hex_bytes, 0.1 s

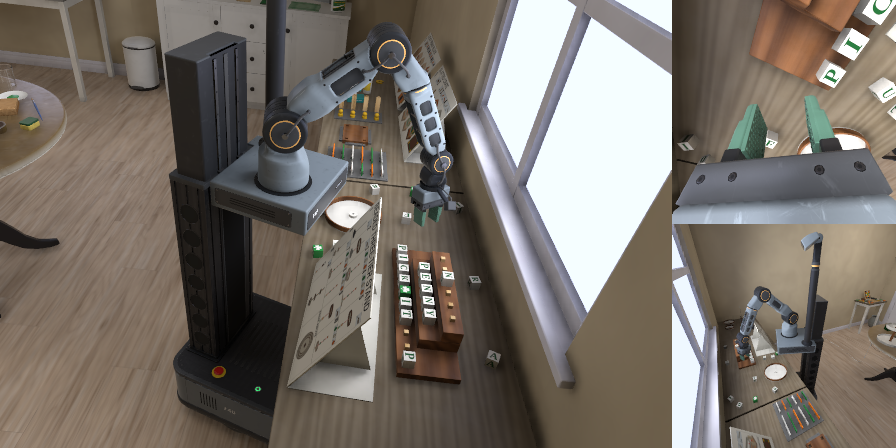R 347 826 1167, 5 99 -10, -86 -1 -51, 44. Base. Camera 959, 6 60 80, 100 -10 0

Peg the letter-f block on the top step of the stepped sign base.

6B07B286B7D97BC9D586E800800800
